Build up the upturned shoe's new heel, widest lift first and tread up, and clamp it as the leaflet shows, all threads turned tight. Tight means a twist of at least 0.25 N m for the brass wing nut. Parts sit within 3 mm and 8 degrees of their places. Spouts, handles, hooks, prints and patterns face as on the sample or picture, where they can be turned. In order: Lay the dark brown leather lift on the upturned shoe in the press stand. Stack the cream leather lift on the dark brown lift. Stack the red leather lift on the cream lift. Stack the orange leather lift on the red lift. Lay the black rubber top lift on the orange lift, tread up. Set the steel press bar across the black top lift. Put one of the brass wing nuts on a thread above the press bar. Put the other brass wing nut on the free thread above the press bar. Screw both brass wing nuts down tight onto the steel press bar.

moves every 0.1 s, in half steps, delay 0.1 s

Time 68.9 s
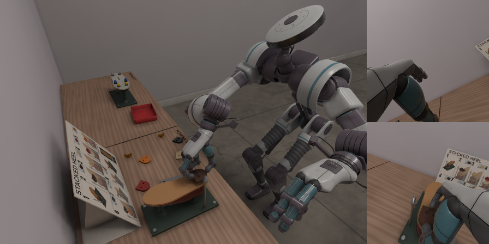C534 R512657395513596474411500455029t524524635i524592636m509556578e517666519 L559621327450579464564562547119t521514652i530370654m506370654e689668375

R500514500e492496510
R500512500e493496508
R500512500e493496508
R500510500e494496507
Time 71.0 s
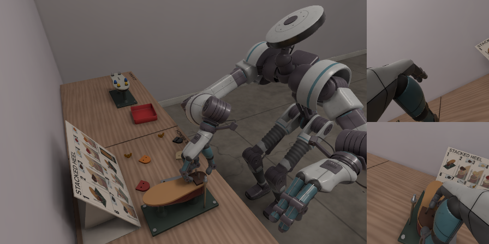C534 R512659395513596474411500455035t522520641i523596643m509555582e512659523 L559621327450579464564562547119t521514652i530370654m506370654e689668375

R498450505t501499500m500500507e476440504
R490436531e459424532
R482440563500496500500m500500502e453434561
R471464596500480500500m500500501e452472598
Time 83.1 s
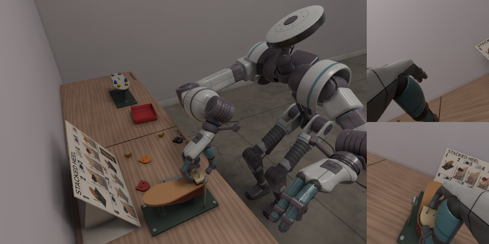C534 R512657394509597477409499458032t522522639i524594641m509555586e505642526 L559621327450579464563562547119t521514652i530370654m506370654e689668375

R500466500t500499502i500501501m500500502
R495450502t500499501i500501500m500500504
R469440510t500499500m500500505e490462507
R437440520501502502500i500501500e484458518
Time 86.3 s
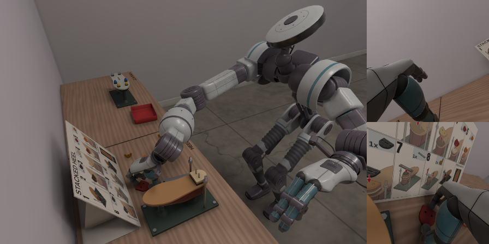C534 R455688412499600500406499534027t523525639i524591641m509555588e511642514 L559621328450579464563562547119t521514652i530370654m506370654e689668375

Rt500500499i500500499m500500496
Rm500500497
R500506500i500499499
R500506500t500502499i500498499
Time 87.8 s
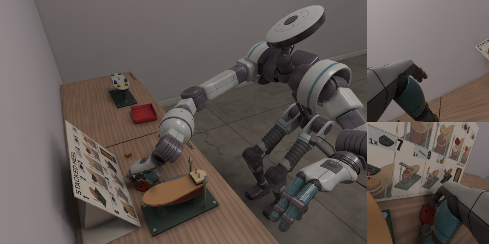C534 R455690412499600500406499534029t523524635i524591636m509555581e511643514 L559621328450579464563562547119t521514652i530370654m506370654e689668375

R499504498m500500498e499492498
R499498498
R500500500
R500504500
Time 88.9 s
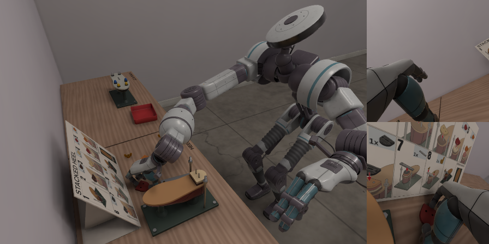C534 R455690411499600500406499535028t524525635i525591636m509556579e511642514 L559621328450579464563562547119t521514652i530370654m506370654e689668375

R500458500
R500418500500498500500
R502390499500494500500e486442504
R512374497500480500500e480436514
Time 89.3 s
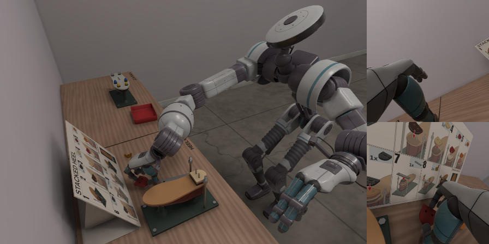C534 R455679411499600500406499534028t524525636i525591637m509556579e510639514 L559621327450579464564562547119t521514652i530370654m506370654e689668375

R525372493500468500500e478438523
R547382488502460499500e481448526
R569394482502458499500e486456517
R591416474499458498500e491470513
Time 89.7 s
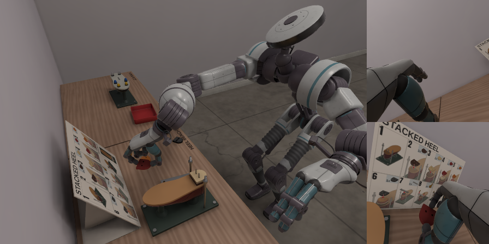C534 R460656410499600500401499515028t524525636i525591637m509556579e506626518 L559621327450579464564562547119t521514652i530370654m506370654e689668375

R604434468499458498500e491456515
R616454465501458497500e496458506
R622464464501458497500e502474495
R629478464499458498500e506496489
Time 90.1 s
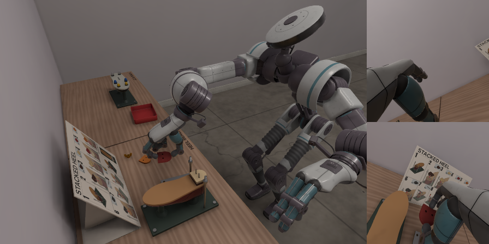C534 R484641403498600500402499481028t524525636i525591637m509556579e504618520 L559621328450579464564562547119t521514652i530370654m506370654e689668375

R624492464499460498500e509502481
R605516470501470497500
R580538477501482497500
R544552487
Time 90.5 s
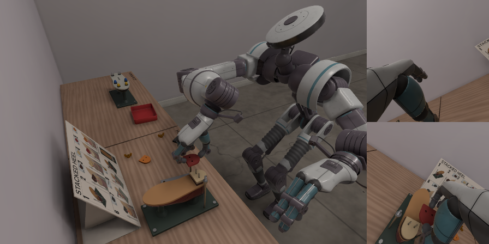C534 R507640397498600500409499458028t524525636i525591637m509556579e506618517 L559621327450579464563562547119t521514652i530370654m506370654e689668375

R515548493
R500530500
hold
R500500500
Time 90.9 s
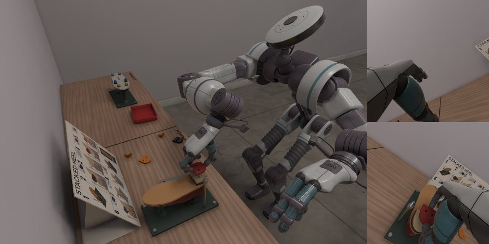C534 R511648396499600500410499456028t524525636i525591637m509556579e507623516 L559621327450579464564562547119t521514652i530370654m506370654e689668375

hold
hold
R500504500498500501500
R503506501
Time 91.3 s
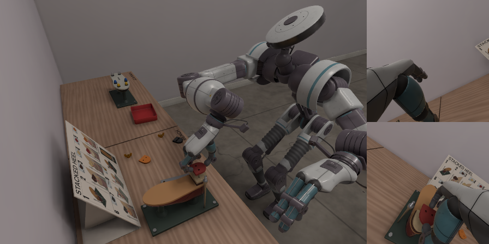C534 R511648396499600500410499456028t524525636i525591637m509556579e507624516 L559621327450579464563562547119t521514652i530370654m506370654e689668375

R503510501498500501500
R500512500
R500514500
R500512500
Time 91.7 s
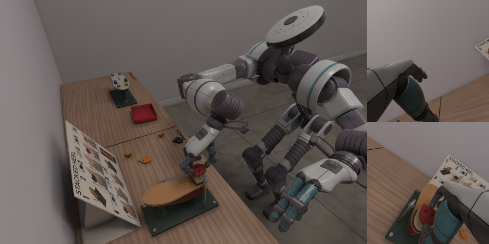C534 R511650396499600499410498456028t524525636i525591637m509556579e507625517 L559621327450579464564562547119t521514652i530370654m506370654e689668375

R500512500
R500512500
R500512500
R500512500e498500505
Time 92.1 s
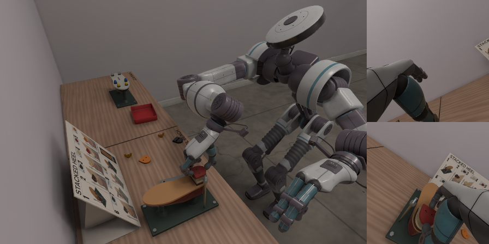C534 R511653396499600499410498456028t524525636i525591637m509556579e507627517 L559621327450579464564562547119t521514652i530370654m506370654e689668375

R500512500
R501510502
R500512500
R500510500
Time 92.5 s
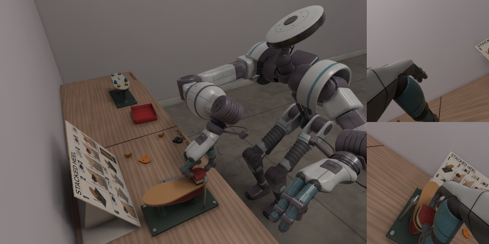C534 R511655396499600499410498456028t524525636i525591637m509556579e506627518 L559621327450579464564562547119t521514652i530370654m506370654e689668375

R500508500
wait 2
R500500500t500503499i500497499
Rt500501500i500499500
R500498500t500500501i500500501
Rt500499502i500501502
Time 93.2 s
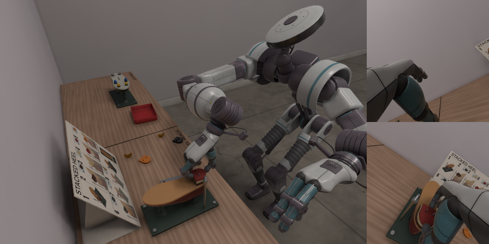C534 R511656396499600499410498456029t524524636i524592637m509556579e506628518 L559621327450579464564562547119t521514652i530370654m506370654e689668375

R500498500t499499503i499501503
R500498500t498499502i500501503
R500498500t500496506i499503506
R500494500t498498504
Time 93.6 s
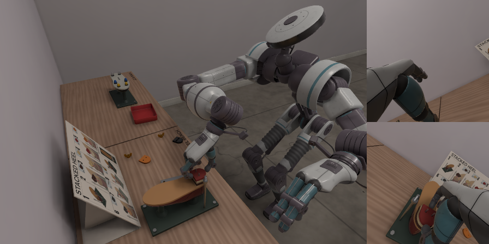C534 R511656396499600499410498456032t522523639i524594641m509556579e506628518 L559621327450579464564562547119t521514652i530370654m506370654e689668375

R500474500m500499503
R494456505t498499501i499501500m500499508
R468458530500502500500t501498501i499501500m500498509e485480529
R439480558500506500500i499502500m500499509e471490557
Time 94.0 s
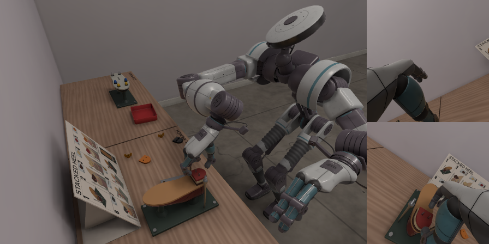C534 R511651396499600499410498456034t521521643i523596645m509555582e506626518 L559621327450579464564562547119t521514652i530370654m506370654e689668375

R416508577500522500500m500500506e469500567
R411530584500538500500m500501504e472488563
R412540582502548499500e477488556
R414544581502552499500e483502549
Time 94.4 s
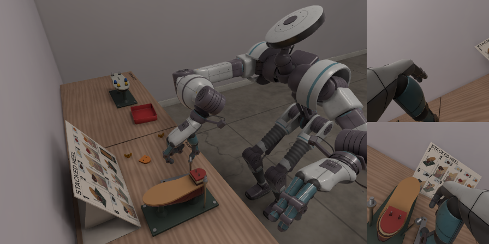C534 R493652412498600499404498474037t522519643i522598645m509554592e500624530 L559621328450579464564562547119t521514652i530370654m506370654e689668375

R415546580502554499500m500500501e489516538
R415546580502554499500e487488539
R414548581502554499500e486460542
R413546579503554501500e489440538
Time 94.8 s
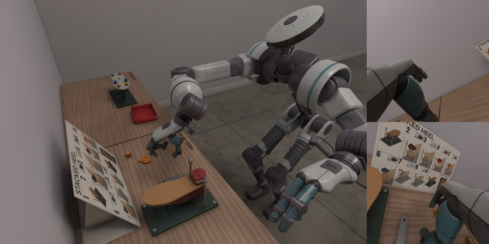C534 R476662429499600499401499512037t522519643i522598645m509554593e497624540 L559621327450579464564562547119t521514652i530370654m506370654e689668375

R415546578500554500500e493446527
R416548577500552500500e495460522
R427552571502538499500e495480522
R439554558502520499500e494500525
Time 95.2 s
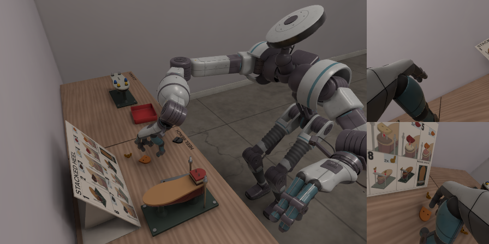C534 R460670443499600499410500544037t522519643i522598645m509554593e495614546 L559621327450579464563562547119t521514652i530370654m506370654e689668375

R462550537500508500500
R483542516
R497526503501500502500
hold
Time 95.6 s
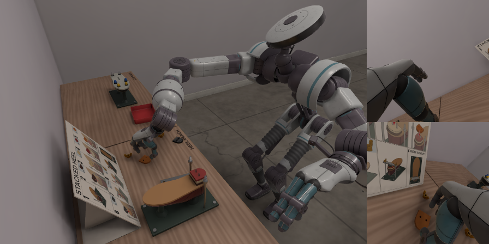C534 R451681452500600500415500552037t522519643i522598645m509554593e494616551 L559621328450579464564562547119t521514652i530370654m506370654e689668375

R502502499
hold
hold
hold
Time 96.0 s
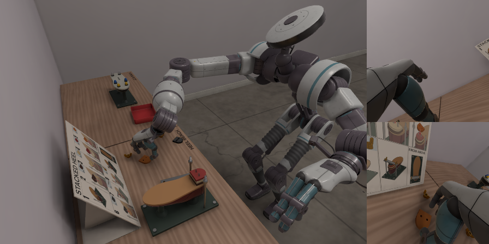C534 R451682452499600500415499552037t522519643i522598645m509554593e494617551 L559621328450579464564562547119t521514652i530370654m506370654e689668375

R501510497t501503494i501497494
R501520497500498500500t500502499i500498500
R501528497t500504499i500496499m500500497
R500526500t501501497i501499497m499500500
R500520500t500501499i500498498m499500500
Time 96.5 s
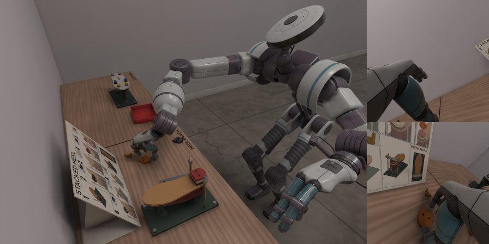C534 R452685451499600500414499552033t523521641i523596643m509554592e494619550 L559621327450579464564562547119t521514652i530370654m506370654e689668375

R500516500t500502499i500497499m500500498
R500512500t500499500i500501500m501500501
R500510500t500501500i500499499m501500500
Rt501503500i501497499m500500498
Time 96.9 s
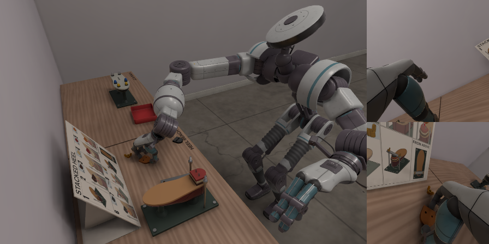C534 R452688451499600500414499552030t523523639i524592641m508554591e494621550 L559621327450579464563562547119t521514652i530370654m506370654e689668375

Rt501505499i501495498m500500496
Rt501504499m500500496
Rt501503499i500499499m500500496
Ri500499499m500500496
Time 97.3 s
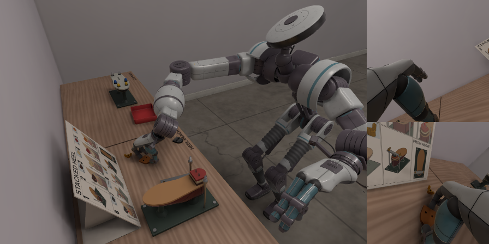C534 R452689451499600500414500552028t523524638i524590639m509554588e494621550 L559621327450579464563562547119t521514652i530370654m506370654e689668375

R498506501t500503499i500498499m500500496
Rt500504499i500497498m500500496
R500508500m500500496
R500510500m500500496e500498496
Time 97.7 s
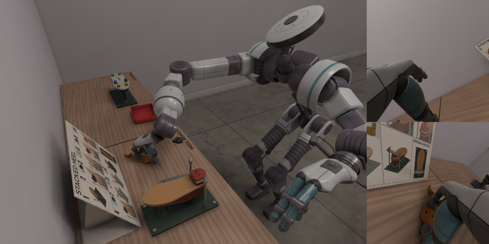C534 R452689451499600500414499552027t523525637i524591638m509554583e494621550 L559621327450579464563562547119t521514652i530370654m506370654e689668375

R499512503t501503499m500501497
R499512503t501503499i501497499
Rm500501499
Rt501504499i501497499
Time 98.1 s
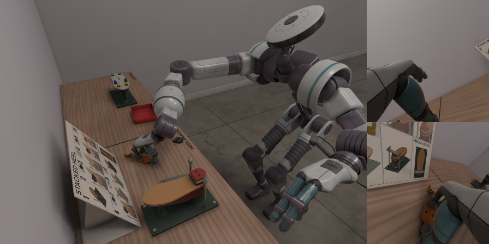C534 R452689451499600500414499552028t523525636i524591637m509555579e494621550 L559621327450579464563562547119t521514652i530370654m506370654e689668375

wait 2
R498488501
R500462500t501506497i501495498
R501426497e500460504
R506400495500496500500e500446504
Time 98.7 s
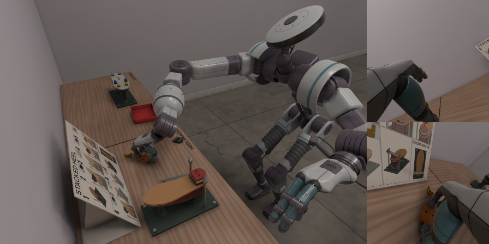C534 R451687451499600500414499552027t524525635i525591636m509556579e494619550 L559621327450579464564562547119t521514652i530370654m506370654e689668375

R519388483500486500500e502436504
R532396470502474499500t500505499
R550410451502466499500i500494498
R562424439500462500500
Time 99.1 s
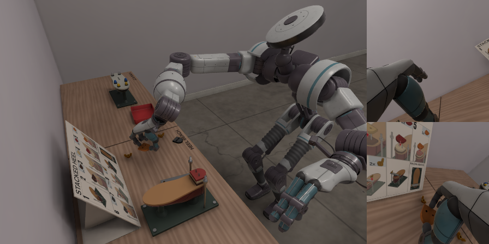C534 R454668449499600500411499546027t524526633i525591636m509556579e495608551 L559621328450579464564562547119t521514652i530370654m506370654e689668375

R573440429500460500500e510462474
R578450425500460500500e512466468
R581458422499460498500e513474461
R581462422499460498500e514480458
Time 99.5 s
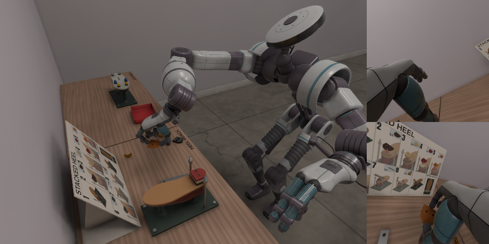C534 R467653436499600501402498520027t524526634i525590636m509556579e497600546 L559621327450579464564562547119t521514652i530370654m506370654e689668375

R581464422499460498500e515480460
R581464422500460500500e517480459
R584468423500460500500e518486457
R585466420497460499500e520486452
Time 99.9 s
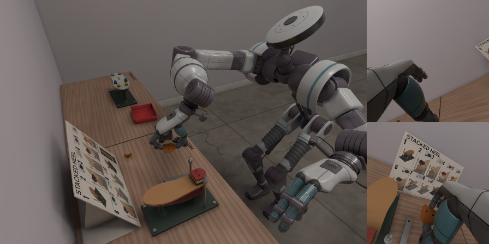C534 R486645418499600501401499488027t524526634i525590636m509556579e500596536 L559621328450579464564561547119t521514652i530370654m506370654e689668375

R585474420497462499500e522490451
R581484422499466498500e523496448
R567510435499476498500e520510452
R549536454499486498500e514518463
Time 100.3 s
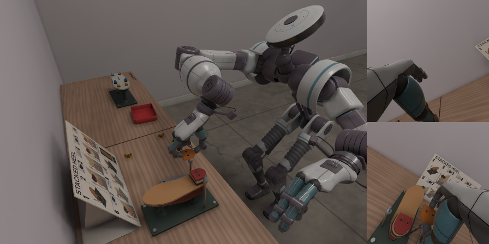C534 R504639402499600500408499461027t524526634i525590636m509556579e505593526 L559621328450579463564562547119t521514652i530370654m506370654e689668375

R524548476
R507540492
R500526500
R499510503498500501500
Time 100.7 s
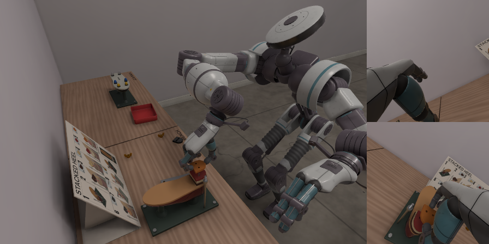C534 R511646395499600501410500456027t524526634i525590636m509556579e507597520 L559621327450579464564562547119t521514652i530370654m506370654e689668375

hold
R500500500
hold
R503504501497500503500
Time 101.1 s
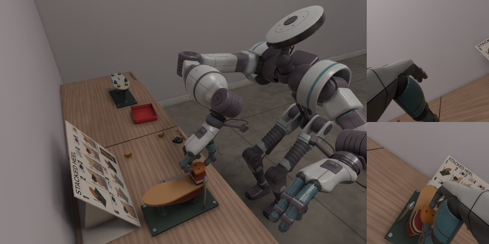C534 R510648395499600500410499456027t524526634i525590636m509556579e506598520 L559621327450579464563562547119t521514652i530370654m506370654e689668375

R505508502494498507500
R503512501
R500512500
R500512500
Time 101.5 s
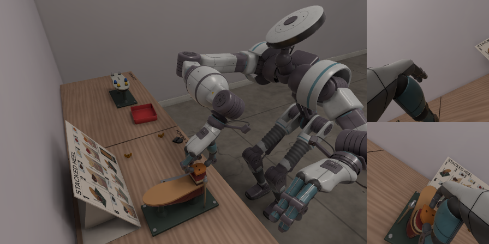C534 R511649395496600497411495455027t524526634i525590636m509556579e505599521 L559621328450579464564562547119t521514652i530370654m506370654e689668375

R500512500
R500512500
R500512500
R500512500
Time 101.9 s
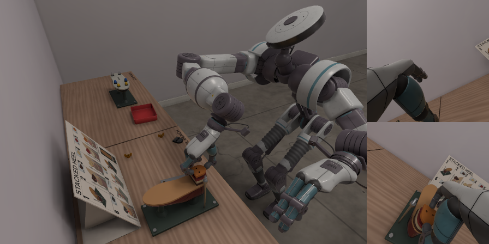C534 R511652395496600497411495455027t524526634i525591636m509556579e505600521 L559621327450579464564562547119t521514652i530370654m506370654e689668375

R500512500
R500512500
R500508500
R500504500
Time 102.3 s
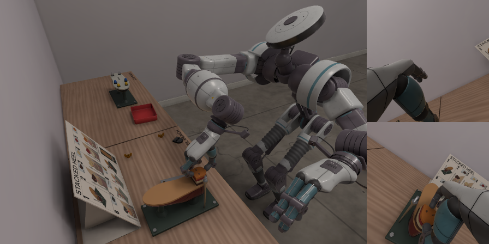C534 R511654395496600497411495455027t524526634i525590636m509556579e505602521 L559621327450579464564562547119t521514652i530370654m506370654e689668375

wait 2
Rt500503500i501496499
R500500500t500501500i500499500
R500498500t500499500i500501500
hold
R500498500t500499500i500501500
R500496500t500498500
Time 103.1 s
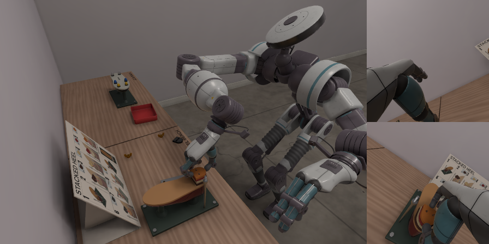C534 R511654395496600497411495455029t524525634i524592636m509556579e505602521 L559621327450579464564562547119t521514652i530370654m506370654e689668375

Rt500495505i499504504
R500494500t497494508i498506508m500499506
R499476503t498497505i499504506m500498509e501480506
R497460512t498500502m500498509
